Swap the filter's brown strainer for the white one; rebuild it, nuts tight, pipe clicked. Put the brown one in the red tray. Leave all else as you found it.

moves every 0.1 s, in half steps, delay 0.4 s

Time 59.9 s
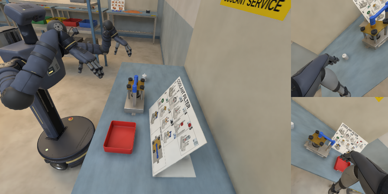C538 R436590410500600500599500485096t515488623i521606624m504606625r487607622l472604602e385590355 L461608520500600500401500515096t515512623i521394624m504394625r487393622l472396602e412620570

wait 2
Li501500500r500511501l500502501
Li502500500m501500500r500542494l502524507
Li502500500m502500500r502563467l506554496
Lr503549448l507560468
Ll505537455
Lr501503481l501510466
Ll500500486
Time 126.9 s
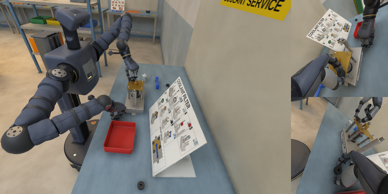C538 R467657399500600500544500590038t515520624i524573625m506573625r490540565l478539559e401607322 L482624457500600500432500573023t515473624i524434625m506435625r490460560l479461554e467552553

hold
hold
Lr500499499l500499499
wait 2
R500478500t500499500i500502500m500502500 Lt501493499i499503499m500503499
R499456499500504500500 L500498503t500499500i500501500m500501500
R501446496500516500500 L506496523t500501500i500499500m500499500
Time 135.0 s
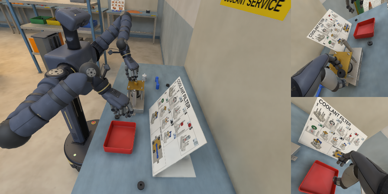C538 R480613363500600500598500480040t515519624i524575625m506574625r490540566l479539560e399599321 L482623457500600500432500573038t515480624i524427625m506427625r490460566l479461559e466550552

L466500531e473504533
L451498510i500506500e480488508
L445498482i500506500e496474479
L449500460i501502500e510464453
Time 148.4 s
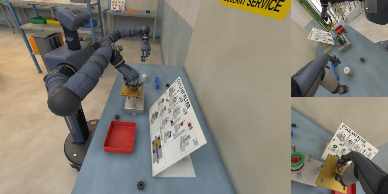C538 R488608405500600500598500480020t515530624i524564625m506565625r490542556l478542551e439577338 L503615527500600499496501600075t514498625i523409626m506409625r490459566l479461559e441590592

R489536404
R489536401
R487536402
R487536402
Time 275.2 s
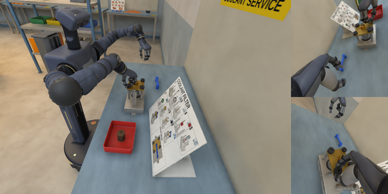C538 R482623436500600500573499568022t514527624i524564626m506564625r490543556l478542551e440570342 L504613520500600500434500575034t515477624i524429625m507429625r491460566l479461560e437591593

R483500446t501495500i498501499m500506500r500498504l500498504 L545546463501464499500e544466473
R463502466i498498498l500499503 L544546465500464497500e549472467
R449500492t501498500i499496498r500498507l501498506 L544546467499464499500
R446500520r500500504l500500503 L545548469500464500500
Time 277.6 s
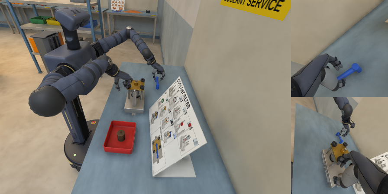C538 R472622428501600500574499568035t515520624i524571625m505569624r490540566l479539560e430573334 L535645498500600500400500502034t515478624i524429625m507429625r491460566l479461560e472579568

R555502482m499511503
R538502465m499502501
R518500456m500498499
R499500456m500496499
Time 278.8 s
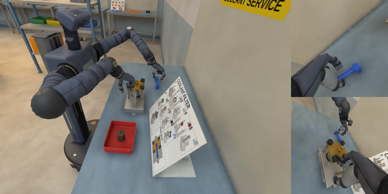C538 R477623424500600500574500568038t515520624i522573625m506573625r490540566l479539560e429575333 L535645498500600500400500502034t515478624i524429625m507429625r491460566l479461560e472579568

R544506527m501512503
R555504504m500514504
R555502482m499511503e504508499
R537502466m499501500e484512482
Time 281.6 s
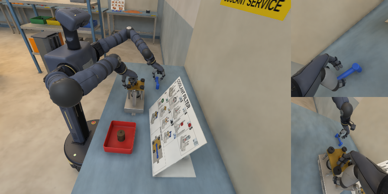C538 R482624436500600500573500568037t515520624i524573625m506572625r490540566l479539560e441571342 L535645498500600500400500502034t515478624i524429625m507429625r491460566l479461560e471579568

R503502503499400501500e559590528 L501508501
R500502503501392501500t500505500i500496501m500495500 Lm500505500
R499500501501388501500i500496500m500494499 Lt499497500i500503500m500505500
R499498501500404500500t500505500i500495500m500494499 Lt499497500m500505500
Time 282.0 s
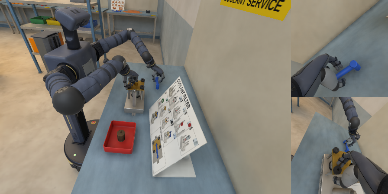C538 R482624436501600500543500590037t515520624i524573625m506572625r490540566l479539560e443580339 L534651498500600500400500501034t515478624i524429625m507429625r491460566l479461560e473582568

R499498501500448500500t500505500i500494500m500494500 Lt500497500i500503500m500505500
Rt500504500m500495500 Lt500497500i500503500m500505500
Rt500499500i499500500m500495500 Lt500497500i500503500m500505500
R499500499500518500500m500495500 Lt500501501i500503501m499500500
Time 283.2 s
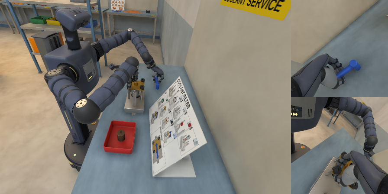C538 R482624436500600499502501600023t514527625i524566626m506564625r490540565l479539559e451592343 L535652498500600500400500501017t515472625i524440625m506440625r491460566l479461560e473582568

R500498503500592500500e518436541 L500500500r500500497
R500498503500594500500t505519495i499490497r500501497l500500498 Li498510496m500509496r500500497l501499497
R499498504499596499500e538428578 Li498511496
R500498503499602499500 Lr499500497l500500498
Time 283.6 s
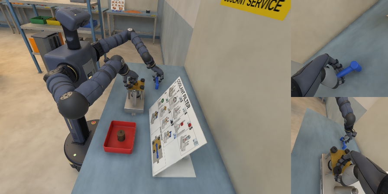C538 R482624436500600500566500575022t513527624i524565626m506563625r490540561l479540555e444581340 L535652498500600500400500501014t515470625i524442626m506441625r491460565l479461559e473582568

R501498504499610499500t506519494r499501499l500501499e547436609 Lr499500497l500500498
R501498504499612499500
R501498504499612499500e523440616 Lr500499497l500499498
R501498504497612500500t507519495r500501499l500501499e497426616
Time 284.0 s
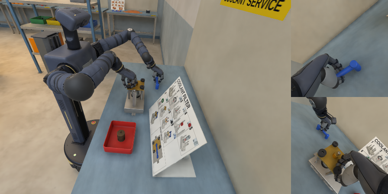C538 R482624435499600500599501515022t513527624i524565626m506563625r490540558l479540553e450567351 L535652498500600500400500501013t515469624i524442625m507441625r491460561l479460555e473582568

R501498504497612500500e496444603
R503498503499612499500e493462589 Li499509497r500499499l500499499
R504498501500612500500e484460583
R504498501500610500500t510519495i498490497r500501499e482466575
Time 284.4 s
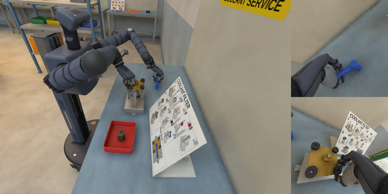C538 R482624435500600501578501438022t513527624i524564626m506563625r490541557l478541552e457555374 L535652498500600500400500501013t515469624i523442625m507442625r490460558l479460553e473582568

R503498503500606500500t513518495e462456589 Lr500498499
R504498501500572500500e459462575
R504496501500530497500t516518495i497490497
hold
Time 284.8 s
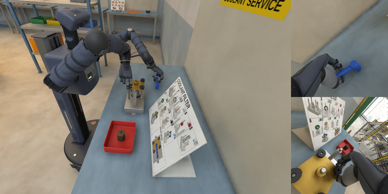C538 R481624436500600500507500400021t509528624i524564625m506564625r490542556l478541551e455544394 L534652498500600500400500501013t515469624i524442625m507441625r490459557l478459551e473582568

hold
Rt510511498i498493498m500494498 L499480501t502480493i498511496m499510495
R504498501t502502500i500499500m500499500 L494458506t503473490i497514495m499513494e487480507
Rt500499500i500501500m500501500 L483444517t503472489m499514493e472476523
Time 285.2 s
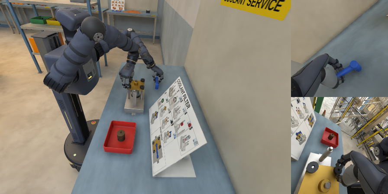C538 R481624436500600499457500410020t507530623i525565626m506564625r490543556l478542551e449538407 L534652499500600500400500501013t515469624i524442625m507441625r490457556l478458551e473582568

R501496501t499498500i500503500m500502500 L469440531e458484537
R500476500t500497500i500504500m500502500 L455438545i497514494e443496551
R499456499500498500500t502494500i500506500m500505499r500499501l500499501e493494476 L448438555500502500500e432500557
R499452487500488500500t505493501i500506500m500507499r500499502e494496460 L442438558
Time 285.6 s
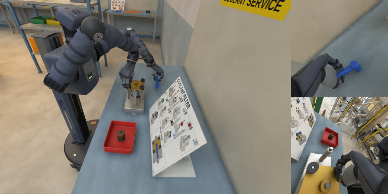C538 R482624436500600500457500410022t508529624i524565626m506566626r490543556l478542551e449538407 L534648499500600500400500501012t515469624i525442625m507442625r490457556l478458551e471580569

R499462470500478500500t506495500m500505499r500500505l501498505e487492456 L441438557
R499478448500470500500t505498500i499501500m500502500r500499504l501499504e479486448 L442440555
R499490434500466500500m500499500r500499507 L443440557501502501500
R497496426500464500500t502500500l501499503 L446444554
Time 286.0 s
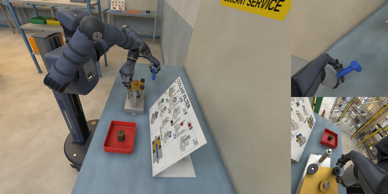C538 R482619436500600500457500410030t507525624i525570626m506569626r490542556l478541551e448537405 L525635508501600500400501502012t515469624i525443625m508442625r490457556l478458551e460578579

R497498424500464500500r500499504 L453452547
R497500424499464501500l500499502 L466464534
R499500425499464501500l500500501 L479476521
R500500424499464499500l500500501 L492488511
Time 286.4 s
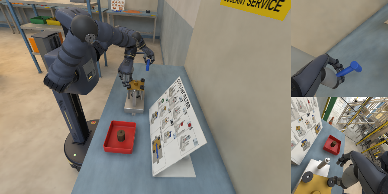C538 R482614426500600500477500403038t514520624i524573626m506574625r490541562l479540555e444535393 L513621521501600500400501503012t515469624i525443625m508442625r490457556l478458551e444583589

R500500424499464499500e452512421 Lt505472489i496513495
R499500425500464500500l500501501e452526415
R497498426500464500500e458548401
R499498425500464500500e456564397
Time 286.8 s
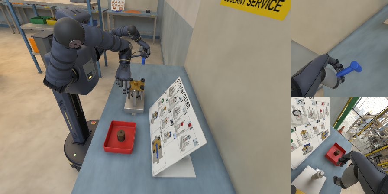C538 R481613409499600500504500400038t515520624i524573626m506573625r490540566l479538558e437535375 L505613529501600500400501503012t515469624i525443625m508442625r490457556l478458551e436589593

R497500424499464499500e452574401
R497500424499466499500e442576411
R499498425499466499500e439584419
R497498426500464500500e438594429
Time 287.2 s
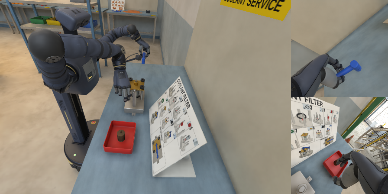C538 R481613393500600501532501405038t515520624i524573626m506573625r490540566l479539559e427542355 L505613529500600500400500503012t516469624i524442626m507442625r490457556l478458551e436589593

R497500429499466501500e439594439
R499500445499472499500e456582459
R499500462499482499500e469552477
R499500482e484524490
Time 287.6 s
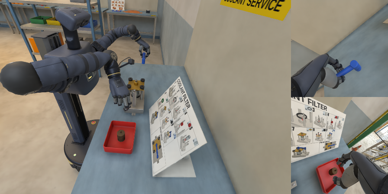C538 R481613376500600501556500417038t515520624i524573626m506573625r490540566l479539559e415559335 L505613529500600500400500503012t516469624i524442626m507442625r490457556l478458551e436589593

R501498496500496500500e496506499
R501500501
R500500500500500500500
hold
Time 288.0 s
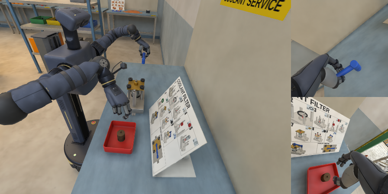C538 R480613364500600500572500430038t515520624i524573626m506573625r490540566l479539559e404576326 L505613529500600500400500503012t516469624i524442626m507442625r490457556l478458551e436589593

hold
L496496476
L493492448
L491488421
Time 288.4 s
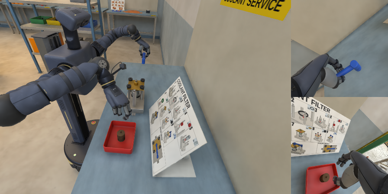C538 R481613363500600500573500431038t515520624i524573626m506573625r490540566l479539559e404577325 L505613529500600500400500503012t516469624i524442626m507442625r490457556l478458551e436589593

L489486404e552428462
L487486397e557420449
L487486397e557420438
L487486397e558426428
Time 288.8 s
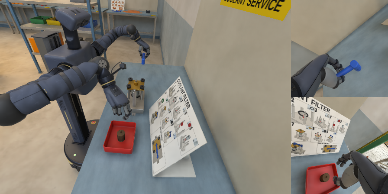C538 R480613364500600500573500431038t515520624i524573626m506573625r490540566l479539559e404577325 L504612524500600500400500503012t516469624i524442626m507442625r490457556l478458551e439585592

L487484397e552428419
L487484397e548436415
L487486397t502472489m498514493e544444411
L487486397497502500500e537448407
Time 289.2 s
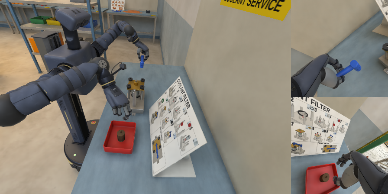C538 R480613363500600500573500431038t515520624i524573626m506573625r490540566l479539559e404577325 L501609502500600501400500503012t516469624i524442626m507442625r490457556l478458551e452568580

L487486397e530454402
L486488398e525462398
L486490398e521470397
L487492397e517474395
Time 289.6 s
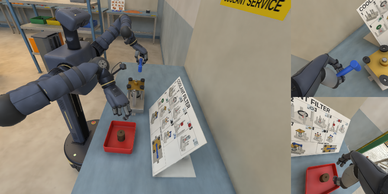C538 R481613363500600500573500431038t515520624i524573626m506573625r490540566l479539559e404577325 L499606479500600501400500503012t516469624i524442626m507442625r490457556l478458551e463554561

L489494398
L489498409
L489506424
L494514449
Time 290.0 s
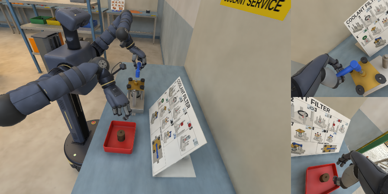C538 R481613363500600500573500431038t515520624i524573626m506573625r490540566l479539559e404577325 L496604457500600500400500503012t515469624i524442626m507442625r490457556l478458551e468545539

L497522472
L499524490
L499522499
L500512503e497498497
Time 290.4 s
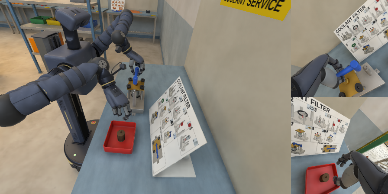C538 R481613363500600500573500431038t515520624i524573626m506573625r490540566l479539559e404576325 L493604437500600500400500503012t515469624i524442626m507442625r490457556l478458551e471543518

hold
L500498500
hold
hold
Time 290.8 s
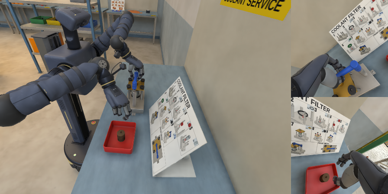C538 R481613363500600500573500431038t515520624i524573626m506573625r490540566l479539559e404577325 L493609433500600500400500503012t515469624i524442626m507442625r490457556l478458551e472544513

hold
hold
hold
hold
L499500501
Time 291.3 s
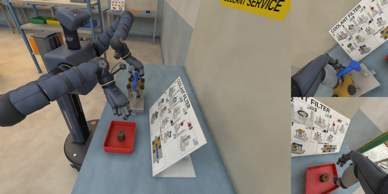C538 R481613363500600500573500431038t515520624i524573626m506573625r490540566l479539559e404577325 L493609433500600500400500504012t515469624i524442626m507442625r490457556l478458551e472544514

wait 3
L500504500
L500510500500498500500
L500514500
L499514501
L499512501
L499512501
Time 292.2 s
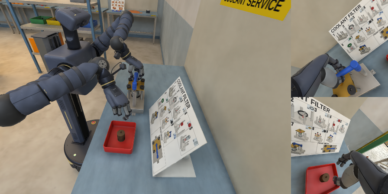C538 R480613363500600500573500431038t515520624i524573626m506573625r490540566l479539559e404577325 L493609433500600500400500503012t515469624i524442626m507442625r490457556l478458551e472544514

L500510503
hold
hold
L499500501
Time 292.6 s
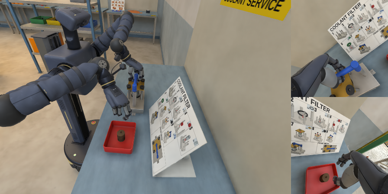C538 R481613363500600500573500431038t515520624i524573626m506573625r490540566l479539559e404577325 L493612433500600499400500503012t515469624i524442626m507442625r490457556l478458551e473544513

L500494497
hold
L501498499
L499500499
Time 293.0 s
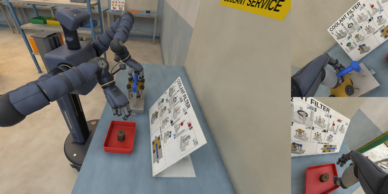C538 R480613363500600500573500431038t515520624i524573626m506573625r490540566l479539559e404577325 L493612432501600499400501503012t516469624i524442626m507442624r490457556l478458551e473545512

L494500500
L496500501
L499502501
L500506503
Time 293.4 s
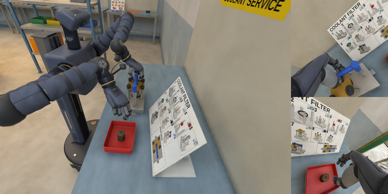C538 R481613363500600500573500431038t515520624i524573626m506573625r490540566l479539559e404577325 L493612432500600500400500503012t515469624i524442626m507442625r490457556l478458551e473545512

L501508504
hold
hold
hold
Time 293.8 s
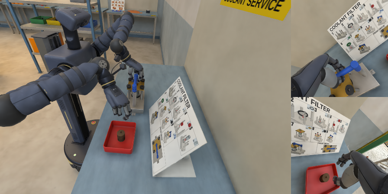C538 R481613363500600500573500431038t515520624i524573626m506573625r490540566l479539559e404577325 L493613432500600500400500503012t515469624i524442626m507442625r490457556l478458551e473545512

L499504501
L499510501
L500514500
L500514500
hold
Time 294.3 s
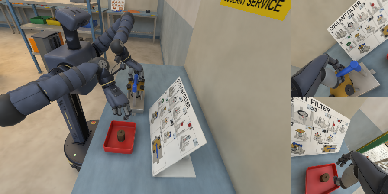C538 R481613363500600500573500431038t515520624i524573626m506573625r490540566l479539559e404577325 L493613433500600500400500503012t515469624i524443626m507442625r490457556l478458551e473545512

hold
L500506500
L500502500
L500498500
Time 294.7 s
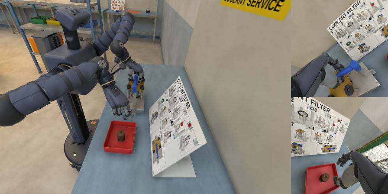C538 R480613363500600500573500431038t515520624i524573626m506573625r490540566l479539559e404576325 L493614433501600499400501503011t515469624i524443625m507442625r490457556l478458551e474546512

L500494500
L500492500
hold
hold
L500496500t502485496i499507498m499507497
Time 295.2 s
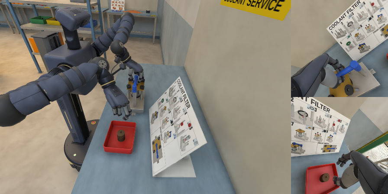C538 R480613363500600500573500431038t515520624i524573626m506573625r490540566l479539559e404577325 L493614433500600500400500503012t515469624i524443626m507442625r490457556l478458551e474546512

L500498500t500499500i500501500m500501500
Lt500501500i500498500m500499500
L499500501t500502500i500497500m500497500
Lt500503499i500496499m500496499
Lt500506499i500491499m500492499r500501502l500501501
L500500500t500510500i500486500m500487500r500503503l500501504
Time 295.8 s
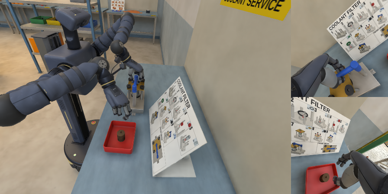C538 R481613363500600500573500431038t515520624i524573626m506573625r490540566l479539559e404576325 L493614433500600500400500503015t515471625i524441626m507441625r490457556l478458551e474546512

L500496500t500507500r500502506l500501503
L500476500r500501504l501501505
L500456503m499498500e483482508
L500450514r500500502l501501504
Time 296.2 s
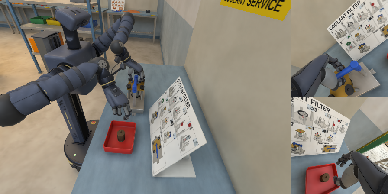C538 R480613363500600500573500431038t515520624i524573626m506573625r490540566l479539559e404577325 L493614433500600500400500503027t515476624i524434625m507435624r490458557l478459552e474546513

L500454528l500500502
L503466548r500500502
L506476568t500499500r500500502l500500501
L507486589r500500502
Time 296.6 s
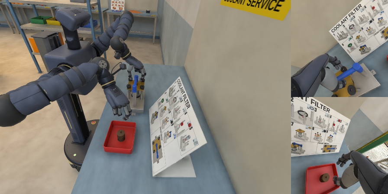C538 R481613363500600500573500431038t515520624i524573626m506573625r490540566l479539559e404577325 L493608433500600500400500503041t515481624i524426626m507426625r490460562l479460557e472544513

L507492603r500500502e482512603
L507494603e476516600
L506492593e477522591
L506494568e482520566
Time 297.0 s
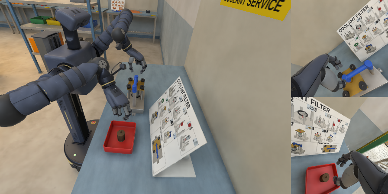C538 R481613363500600500573500431038t515520624i524573626m506573625r490540566l479539559e404577325 L494601445500600499400500503041t515481624i524426626m506426625r490460565l479461559e470542525

L504498544
L503500520
hold
hold
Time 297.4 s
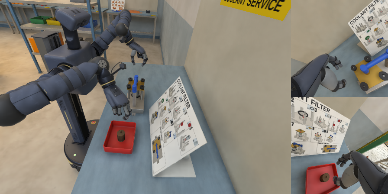C538 R480613363500600500573500431038t515520624i524573626m506573625r490540566l479539559e404577325 L495599466500600499400500503040t515481624i524426626m506426625r490460566l479461560e465546547

hold
hold
hold
hold
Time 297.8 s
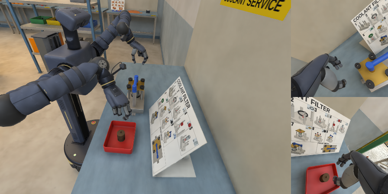C538 R481613363500600500573500431038t515520624i524573626m506573625r490540566l479539559e404577325 L496599470500600500400500503040t515481624i524426626m506426625r490460566l479461560e464548553

hold
hold
hold
hold
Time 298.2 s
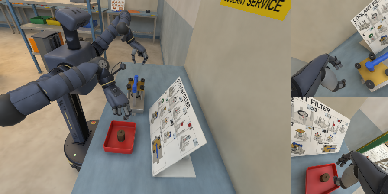C538 R481613363500600500573500431038t515520624i524573626m506573625r490540566l479539559e404577325 L496599470500600500400500503040t515481624i524426626m506426625r490460566l479461560e464548552

hold
hold
hold
hold
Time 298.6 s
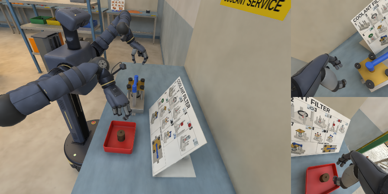C538 R481613363500600500573500431038t515520624i524573626m506573625r490540566l479539559e404577325 L496599470500600500400500503040t515481624i524426626m506426625r490460566l479461560e464548552

done
